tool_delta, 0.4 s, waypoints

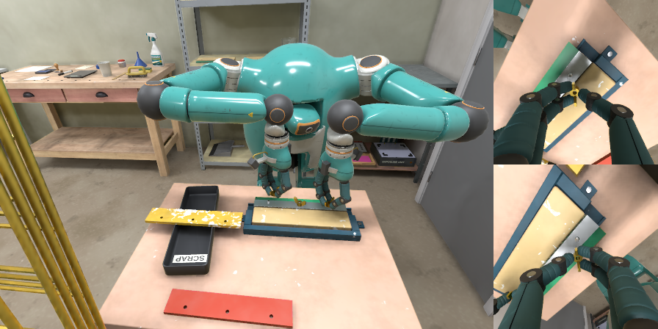R 61 459 586, 0 100 0, -60 -1 80, 5, tips 0 -11 145, 12 10 147, -12 12 146. L 197 460 536, 0 100 2, 49 2 -87, 5, tips 0 12 145, 12 -12 146, -12 -8 147. Base. Camera 525, -2 53 85, 100 4 0

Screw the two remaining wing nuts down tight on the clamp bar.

R499500500500500498495t500508497i500494498m500494498 L499496500499500484495t500492497i500506498m500506497 B500500500
